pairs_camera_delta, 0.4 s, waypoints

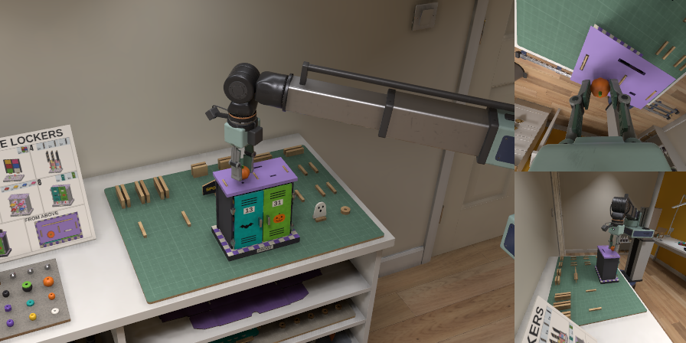R -35 -4 1520, -1 82 57, 60 -45 66, 32. Base. Camera 1095, 1 -82 -57

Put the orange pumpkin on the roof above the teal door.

position x=-1 y=+5 z=+4 grip=-8
